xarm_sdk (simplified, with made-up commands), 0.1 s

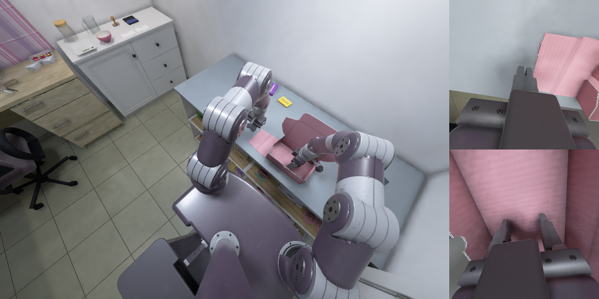R 471 -10 16, 0 8 -100, 100 -1 0, 53. L 471 283 49, 0 -1 -100, 1 -100 1, 4. Base. Camera -16 46 798, 32 31 -89, 70 -71 0
right.set_servo_cartesian([471.3, -9.6, 15.7, -179.9, -4.5, 89.7])
right.set_gripper_position(482)
left.set_servo_cartesian([470.9, 283.2, 49.1, 179.7, -0.2, 0.4])
left.set_gripper_position(32)
base.move(0.0, 0.0, 0.0)

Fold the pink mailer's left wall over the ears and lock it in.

right.set_servo_cartesian([469.8, -10.9, 5.1, -179.2, -4.7, 89.5])
right.set_gripper_position(489)
left.set_servo_cartesian([470.5, 279.2, 23.8, 179.8, 0.0, 0.2])
left.set_gripper_position(61)
